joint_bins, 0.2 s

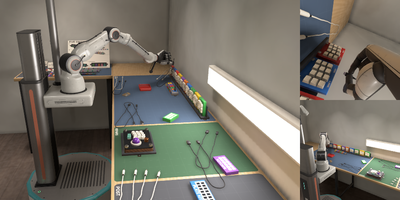R joints -37 58 68 1 -31 -63, 842 551 151, 96 4 -26, -2 100 8, 0, tips 26 54 155, 26 79 156, 9 64 89, -14 61 79, -31 60 72. Torso joints 498. Base. Camera 351 -1708 659, 12 93 -35, 99 -12 1

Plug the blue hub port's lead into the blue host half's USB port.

131 123 137 123 123 134 0 128 128 128 128 127 128 128 128 128 128 128 128 128 128 128 128 128 139 128
